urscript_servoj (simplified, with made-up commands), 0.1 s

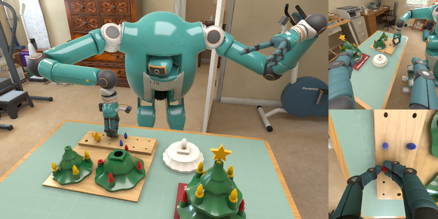R joints 67 73 -52 131 73 -87 84, 376 -223 40, 0 1 -100, 98 -21 0, 3, tips 0 -12 146, 12 8 148, -12 9 147. L joints 43 62 34 107 -57 95 -127, 428 290 365, 19 -89 -41, -98 -19 -4, 126, tips 0 75 145, 12 -74 147, -12 -74 147. Torso joints 387. Base. Camera 1129 -82 553, -87 8 -48, 8 100 1
right: servoj([1.1687, 1.2742, -0.9160, 2.2924, 1.2675, -1.5205, 1.4702])
right: rq_move(249)
right: set_thumb([0.000, -0.012, 0.146])
right: set_index([0.012, 0.008, 0.148])
right: set_middle([-0.012, 0.009, 0.147])
left: servoj([0.7456, 1.0896, 0.5866, 1.8666, -0.9862, 1.6648, -2.2125])
left: rq_move(0)
left: set_thumb([0.000, 0.075, 0.145])
left: set_index([0.012, -0.074, 0.147])
left: set_middle([-0.012, -0.074, 0.147])
set_torso([0.387])
set_base([0.000, 0.000, 0.0000])

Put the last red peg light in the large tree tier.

right: servoj([1.1780, 1.2801, -0.9072, 2.2988, 1.2844, -1.5290, 1.4729])
right: rq_move(255)
right: set_thumb([0.000, -0.004, 0.144])
right: set_index([0.012, 0.007, 0.146])
right: set_middle([-0.012, 0.005, 0.146])
